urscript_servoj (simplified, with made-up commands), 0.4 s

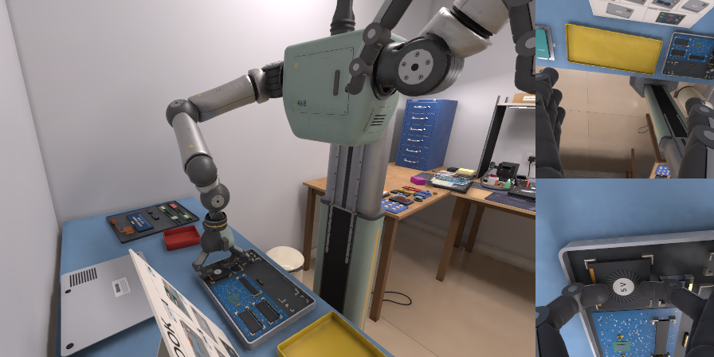R joints 69 24 -109 99 -65 -23 -14, 402 -89 14, 0 1 -100, -100 4 0, 27, tips 0 -24 125, 23 100 131, 0 20 127, -23 102 129. L joints -5 138 21 116 -74 47 -134, 410 364 513, 0 0 -100, 0 -100 0, 126, tips 0 76 145, 23 -74 147, 0 -74 147, -23 -74 147. Torso joints 852. Base. Camera 690 464 482, -62 -73 -28, -77 64 3
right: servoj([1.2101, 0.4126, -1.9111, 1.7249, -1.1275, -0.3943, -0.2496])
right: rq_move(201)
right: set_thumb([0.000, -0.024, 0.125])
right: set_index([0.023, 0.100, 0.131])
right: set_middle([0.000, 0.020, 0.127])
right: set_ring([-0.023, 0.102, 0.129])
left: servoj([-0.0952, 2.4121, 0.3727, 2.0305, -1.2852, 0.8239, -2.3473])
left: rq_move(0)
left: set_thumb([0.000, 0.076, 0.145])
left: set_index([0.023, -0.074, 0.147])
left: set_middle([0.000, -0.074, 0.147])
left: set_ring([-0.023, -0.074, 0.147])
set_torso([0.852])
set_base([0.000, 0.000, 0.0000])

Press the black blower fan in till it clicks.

right: servoj([1.2263, 0.4232, -1.9004, 1.7598, -1.1598, -0.3794, -0.2235])
right: rq_move(223)
right: set_thumb([0.000, -0.017, 0.126])
right: set_index([0.023, 0.101, 0.131])
right: set_middle([0.000, 0.009, 0.124])
right: set_ring([-0.023, 0.100, 0.131])
left: servoj([-0.0879, 2.4138, 0.3729, 2.0308, -1.2895, 0.8292, -2.3501])
set_torso([0.851])
set_base([0.000, 0.000, 0.0003])
